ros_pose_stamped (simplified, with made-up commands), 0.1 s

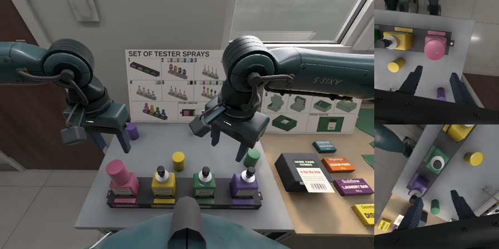R 347 -95 199, 5 -5 -100, 67 74 0, 57. L 362 181 188, 0 -1 -100, 14 99 -1, 57. Base. Head 0 45. Camera 111 0 509, 71 0 -70, 0 -100 0
right_pose: {position: {x: 0.3466, y: -0.0951, z: 0.1990}, orientation: {x: 0.359, y: 0.933, z: -0.014, w: 0.032}}
right_gripper: {position: 0.0569}
left_pose: {position: {x: 0.3621, y: 0.1809, z: 0.1880}, orientation: {x: 0.071, y: 0.997, z: -0.003, w: 0.002}}
left_gripper: {position: 0.0565}
base: {forward: 0.0000, left: 0.0000, turn_left: 0.000}
head: {pan: -0.001, tilt: 0.777}

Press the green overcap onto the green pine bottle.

right_pose: {position: {x: 0.3723, y: -0.1347, z: 0.1993}, orientation: {x: 0.356, y: 0.934, z: -0.013, w: 0.026}}
left_pose: {position: {x: 0.4066, y: 0.1890, z: 0.1717}, orientation: {x: 0.056, y: 0.998, z: -0.003, w: 0.002}}
base: {forward: -0.0002, left: 0.0000, turn_left: 0.000}
